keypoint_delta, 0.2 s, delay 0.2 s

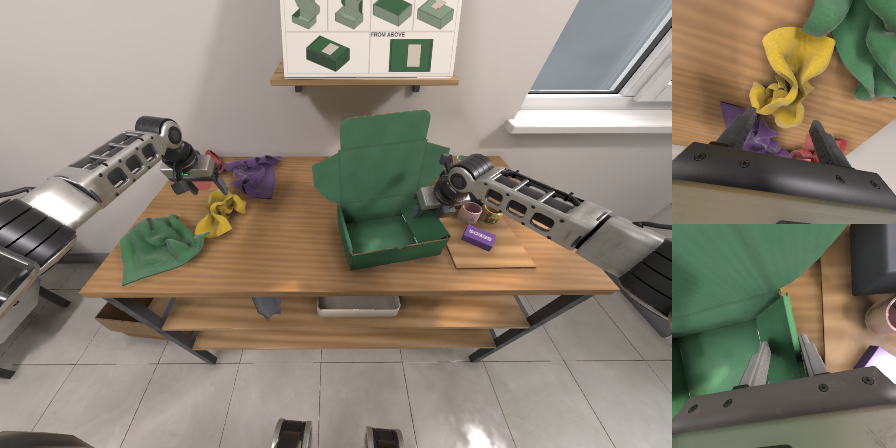R 244 455 468, -8 91 42, 98 0 18, 40. L -360 422 525, 0 95 31, -100 0 -1, 75. Base. Head 4 47. Camera 528, 0 73 68, 100 0 0

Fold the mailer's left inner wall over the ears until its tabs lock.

R500448500505500500496500499 L500500500 B500500500 E500499
